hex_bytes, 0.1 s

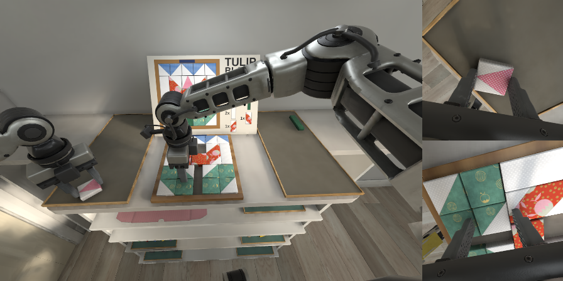R -81 376 283, 0 100 0, -4 0 100, 58. L -349 382 228, 0 100 -1, 74 1 67, 48. Base. Head -11 42. Camera 409, 0 67 74, 100 0 0

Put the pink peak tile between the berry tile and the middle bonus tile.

7F67FF7CC8008008007808007FF7B4800800800AB3800800800800800
